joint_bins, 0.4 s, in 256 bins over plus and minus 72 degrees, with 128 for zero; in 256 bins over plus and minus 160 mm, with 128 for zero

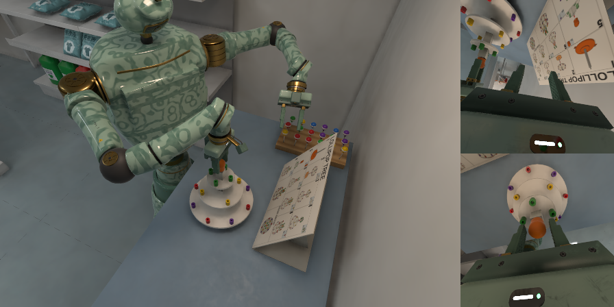R joints 85 6 -74 94 130 -133 -73, 410 31 248, 0 0 -100, 47 -88 0, 46. L joints 101 91 -97 123 120 -52 -8, 434 317 285, 50 -54 -68, 73 69 -1, 50. Torso joints 399. Base. Camera 856 -257 892, -54 39 -74, 58 81 1

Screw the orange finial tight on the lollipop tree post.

122 126 135 128 130 117 56 108 128 128 128 128 128 128 128 115 127 128 128 128
